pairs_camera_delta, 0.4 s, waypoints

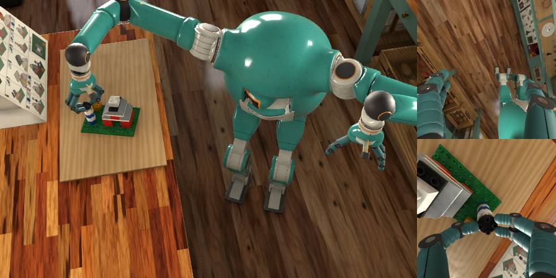R -419 -112 1597, -8 62 78, -78 45 -44, 23, tips 0 -21 128, 12 20 130, -12 20 131. L 418 51 1317, 1 57 82, -96 -23 17, 126, tips 0 75 145, 12 -74 147, -12 -74 147. Base. Camera 2158, -1 -56 -83

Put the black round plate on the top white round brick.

R: position x=+0 y=+4 z=+7 rotation rx=-0.2 ry=-0.3 rz=+0.0 grip=-15 thumb thumb_x=+0 thumb_y=+6 thumb_z=-2 index index_x=+0 index_y=-8 index_z=-4 middle middle_x=+0 middle_y=-8 middle_z=-3 | L: position x=+0 y=+0 z=+0 rotation rx=+0.3 ry=+0.1 rz=-0.1 | base forward=+0 left=+0 turn_left=+0.0
